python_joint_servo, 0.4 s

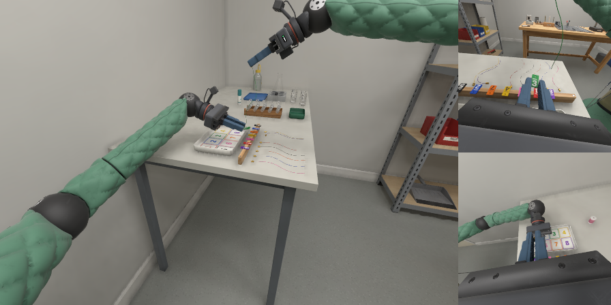R joints -22 118 39 103 147 -47 145, 755 -357 300, 47 68 -57, 82 -57 0, 5. L joints 76 0 -59 65 130 -81 107, 767 -329 88, -61 -74 -29, -74 66 -14, 14. Torso joints 356. Camera 146 -39 344, 82 -32 -47, -37 -93 0
right.servo_j([-0.386, 2.063, 0.683, 1.803, 2.564, -0.829, 2.528])
right.gripper.move(0.005)
left.servo_j([1.331, -0.008, -1.029, 1.142, 2.273, -1.408, 1.860])
left.gripper.move(0.014)
torso.move(0.356)

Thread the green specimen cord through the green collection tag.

left.servo_j([1.341, 0.030, -1.046, 1.221, 2.273, -1.405, 1.965])
left.gripper.move(0.010)
